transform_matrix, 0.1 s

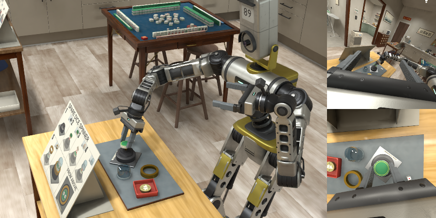R 541 -234 97, 34 -1 -94, -2 -100 0, 43. L 399 171 467, 44 -90 -7, -89 -44 13, 110. Base. Camera 1347 1124 1155, -52 -70 -49, -81 58 3
right matrix: 0.940 -0.022 0.340 0.541 -0.021 -1.000 -0.008 -0.234 0.340 0.000 -0.941 0.097; gripper: 0.043
left matrix: 0.151 -0.886 0.438 0.399 -0.003 -0.443 -0.896 0.171 0.989 0.134 -0.070 0.467; gripper: 0.110
base: 0.000 0.000 0.000

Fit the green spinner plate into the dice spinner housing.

right matrix: 0.940 -0.022 0.340 0.541 -0.020 -1.000 -0.008 -0.234 0.340 0.000 -0.941 0.093; gripper: 0.038
